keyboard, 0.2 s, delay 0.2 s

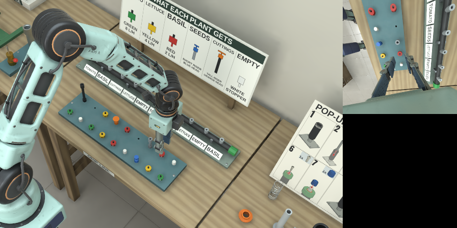R 42 1202 748, -1 100 -1, 50 2 86, 34. Base. Camera 1290, 5 81 58, 100 -6 0

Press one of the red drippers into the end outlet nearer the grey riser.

> f3
